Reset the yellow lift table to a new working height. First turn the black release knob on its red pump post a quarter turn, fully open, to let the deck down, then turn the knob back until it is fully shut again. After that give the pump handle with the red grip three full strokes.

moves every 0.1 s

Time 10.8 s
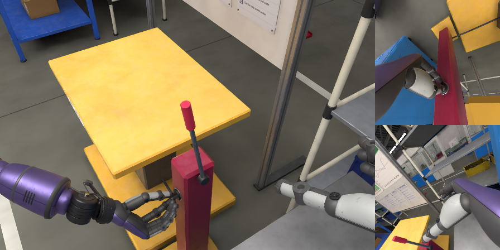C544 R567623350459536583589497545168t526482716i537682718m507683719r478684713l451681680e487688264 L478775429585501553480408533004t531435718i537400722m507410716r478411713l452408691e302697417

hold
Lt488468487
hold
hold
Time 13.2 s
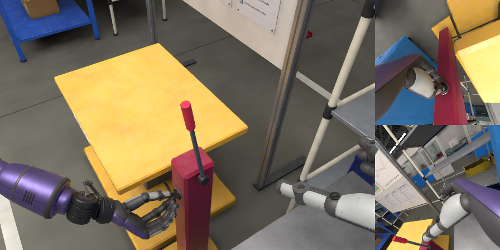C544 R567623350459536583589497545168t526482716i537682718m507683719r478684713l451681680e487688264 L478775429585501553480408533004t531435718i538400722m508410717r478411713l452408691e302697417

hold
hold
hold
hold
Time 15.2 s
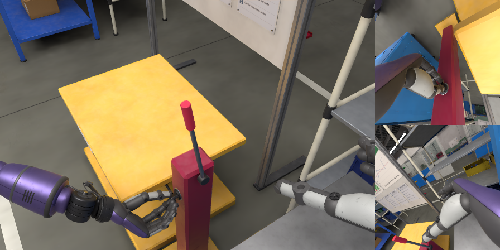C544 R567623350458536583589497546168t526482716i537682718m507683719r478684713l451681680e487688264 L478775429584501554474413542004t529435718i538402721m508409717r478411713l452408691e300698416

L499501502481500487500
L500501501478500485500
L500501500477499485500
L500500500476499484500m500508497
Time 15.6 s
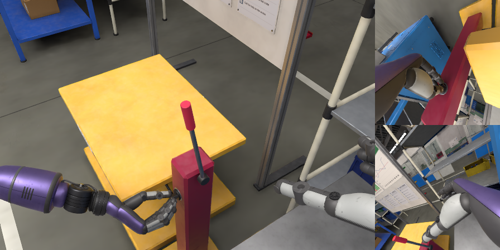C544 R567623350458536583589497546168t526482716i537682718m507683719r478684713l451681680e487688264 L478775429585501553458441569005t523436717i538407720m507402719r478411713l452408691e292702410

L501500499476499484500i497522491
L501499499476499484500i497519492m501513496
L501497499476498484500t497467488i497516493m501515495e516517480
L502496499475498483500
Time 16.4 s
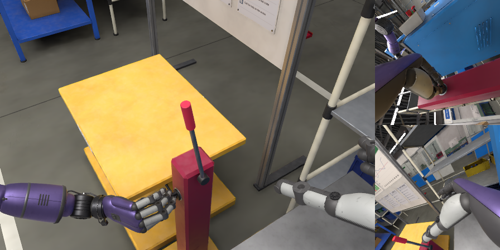C544 R567623350459536583589497545168t526482716i537682718m507683719r478684713l451681680e487688264 L479776428586501551451529582006t518438717i536412719m507399720r478411713l452408691e300714395

L501495502475497484500
L500495502475496485500
L500495502474496485500t504466488m501518493
L500496503474497485500
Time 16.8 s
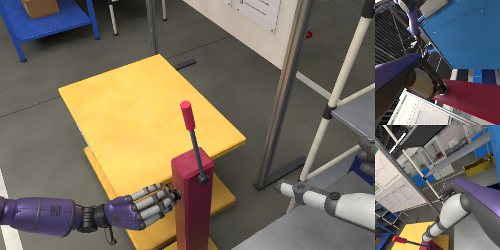C544 R567623350459536583589497545168t526482716i537682718m507683719r478684713l451681680e487688264 L479775427586500551463569563006t519438718i537411719m507400720r478411713l452408691e313719385

L499496503476497486500t505466488i499514494
L499496503478496488500
L499497504481496490500
L499498504486497493500t506465488i498514494
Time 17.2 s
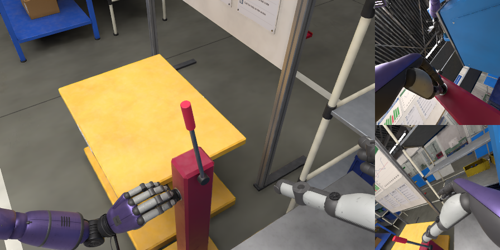C544 R567623350459536583589497545168t526482716i537682718m507683719r478684713l451681680e486688264 L479774427585499552478590538006t520438718i537411719m507401719r478411713l452408691e326722376

L499498504491498496500
L499499504495498498500
hold
Lt508465487m501518492
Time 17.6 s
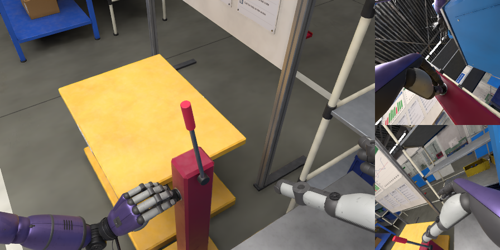C544 R567623350459536583589497545168t526482716i537682718m507683719r478684713l451681680e486688264 L479774427585499553480592534006t519438718i537411719m508400720r478411713l452408691e329723373

hold
L498499504t506473492i499510496m500514494
L498499504502500503500t502491498i500503499m499505499
L497499503506500505500t500501500i500499500m499500500r500499500l500499500
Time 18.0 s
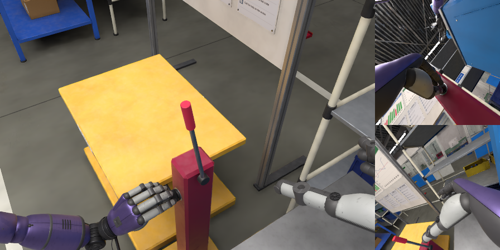C544 R567623350458536583589497546168t526482716i537682718m507683719r478684713l451681680e486688264 L479774427584499554477590537007t520438718i537410719m507400720r478411713l452408691e327723373

L494499502510500507500t500502500i500498500m500498500r500497500l500497500e492495515
L491498500510500508500t499503500i500498500m500496500r500496500l500496500e485495516
L485491497501501506500t499504500i500498499m500496500r500495500l500495500e470498511
L479483494491502503500t503509500i500482501m500489500r500483500l500483500
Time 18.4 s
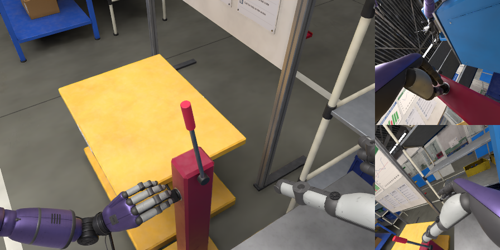C544 R567623350458536583589497546168t526482716i537682718m507683719r478684713l451681680e486688264 L475772427584505554468585541015t520442718i537406719m507395720r478405713l452402691e314722378

L478471496487503502500t505515499i499480500m500483499r500475501l501483500
L481462500488503501500t505520499i499479500m500479499r500472500l500474500
L484455505489504501500t503513500i499482500m500487500r500481500l500480500
L485450507490504501500m500495500l499486500
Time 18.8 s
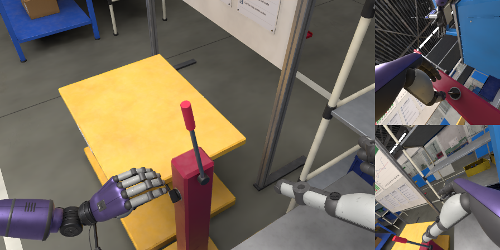C544 R567623350458536583589497546168t526482716i537682718m507683719r478684713l451681680e487688264 L468757428585521549464590525060t525462717i536378720m507374719r478374713l452373691e289719381

L487445509491504500500e473483523
L489444509492504500500
L491445510493504500500
L493444510493505500500
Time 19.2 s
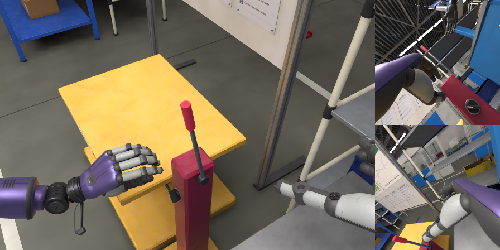C544 R567623350458536583589497546168t526482716i537682718m507683719r478684713l451681680e486688264 L465737431586530542460591515062t526462718i536374720m507374719r478373713l452370691e273711388

L495444511493505500500
L497443511493504501500
L498444510494504501500
L498443510494504501500
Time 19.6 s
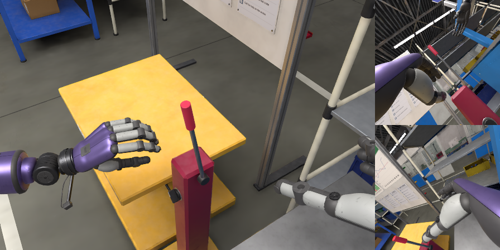C544 R567623350458536583589497546168t526482716i537682718m507683719r478684713l451681680e486688264 L464711436586540531456589507062t526462718i536374720m507374719r478373713l452370691e267704395

L499443510493504501500
L501443509493505502500
L503443508494505503500
L505443507494505503500
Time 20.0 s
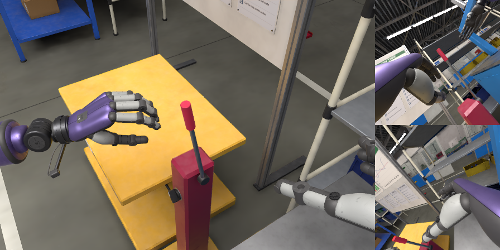C544 R567623350459536584589497545168t526482716i537682718m507683719r478684713l451681680e486688264 L465688440585550519449586500062t526462718i536374720m507374719r478373713l452370691e267699404

L507443505493505503500e526489527
L508442505493505503500e531488528
L510443503493505504500e534481535
L513445502494505505500e540481535
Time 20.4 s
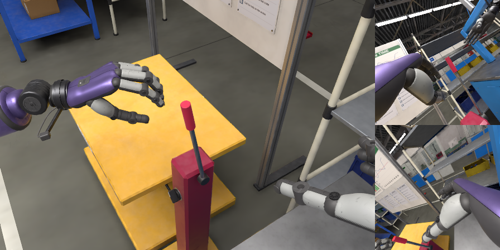C544 R567623350459536584589497545168t526482716i537682718m507683719r478684713l451681680e486688264 L469668441581558507443582495062t526462718i536374720m507374719r478373713l452370691e276692415

L515447500493506506500e555493523
L518449497493507506500e570504512
L521451493493507506500e581506506
L525457489492506507500e589504502
